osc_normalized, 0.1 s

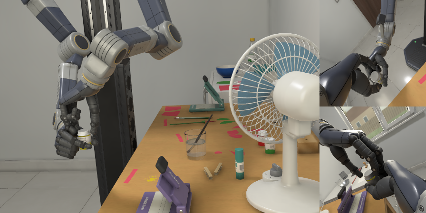R 497 111 146, 43 86 -28, 90 -39 20, 0, tips 24 34 122, 17 53 123, 7 46 60, -10 43 55, -22 42 51. L 487 99 191, 0 0 -100, 31 95 0, 42, tips 15 -18 124, 23 -75 125, 6 -75 125, -10 -40 66, -21 -39 60. Camera 1439 460 462, -96 -16 -22, -15 99 -8

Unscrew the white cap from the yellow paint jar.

[0.000, 0.000, 0.000, 0.000, 0.000, 0.000, 1.00, 0.000, 0.000, 0.000, 0.000, 0.000, 0.000, 0.000, 0.000, 0.000, 0.000, 0.000, 0.000, 0.000, 0.000, 0.000, 0.000, 0.005, -0.007, 0.000, 0.000, 0.000, 0.12, 0.000, 0.000, 0.000, 0.000, 0.000, 0.000, 0.000, 0.000, 0.000, 0.000, 0.000, 0.000, 0.000, 0.000, 0.000]
